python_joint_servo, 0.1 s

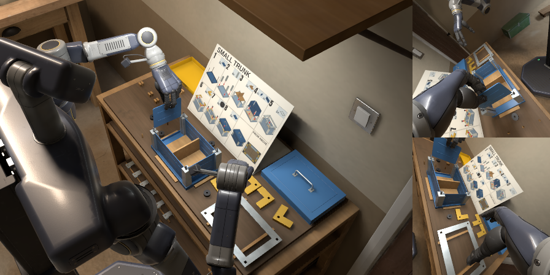R joints 58 49 -67 120 57 -89 2, 422 -148 217, 0 0 -100, 77 64 0, 96, tips 15 -12 123, 21 106 124, 4 106 125, -13 107 122, -28 104 102. L joints 65 82 -86 82 119 -81 -75, 455 258 215, -1 -5 -100, -1 100 -5, 0, tips 15 -41 125, 24 -54 125, 7 -54 126, -10 -42 58, -22 -40 53. Torso joints 654. Base. Camera -33 -646 1222, 38 53 -76, 81 -59 0
right.servo_j([1.016, 0.851, -1.172, 2.100, 0.991, -1.550, 0.043])
right.gripper.move(0.096)
right.move_thumb(0.015, -0.012, 0.123)
right.move_index(0.021, 0.106, 0.124)
right.move_middle(0.004, 0.106, 0.125)
right.move_ring(-0.013, 0.107, 0.122)
right.move_little(-0.028, 0.104, 0.102)
left.servo_j([1.134, 1.426, -1.503, 1.440, 2.085, -1.421, -1.301])
left.gripper.move(0.000)
left.move_thumb(0.015, -0.041, 0.125)
left.move_index(0.024, -0.054, 0.125)
left.move_middle(0.007, -0.054, 0.126)
left.move_ring(-0.010, -0.042, 0.058)
left.move_little(-0.022, -0.040, 0.053)
torso.move(0.654)
base.move(0.000, 0.000, 0.000)

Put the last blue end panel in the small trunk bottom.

left.servo_j([1.142, 1.423, -1.503, 1.450, 2.078, -1.413, -1.304])
left.move_thumb(0.016, -0.048, 0.123)
left.move_index(0.023, -0.051, 0.124)
left.move_middle(0.006, -0.050, 0.124)
left.move_ring(-0.010, -0.042, 0.057)
left.move_little(-0.021, -0.040, 0.053)
